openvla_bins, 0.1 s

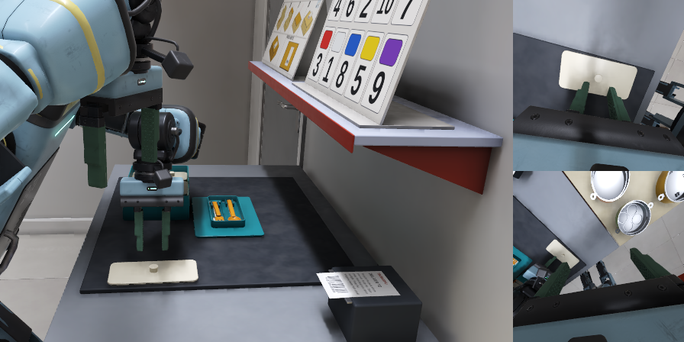R -167 -9 631, -6 95 30, -30 27 -91, 110. L -192 134 915, -3 99 12, -98 0 -18, 34. Base. Camera 1330, 5 -95 -30

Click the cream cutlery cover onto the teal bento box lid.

128 128 128 128 128 128 255 127 128 127 127 128 128 78 128 128 128
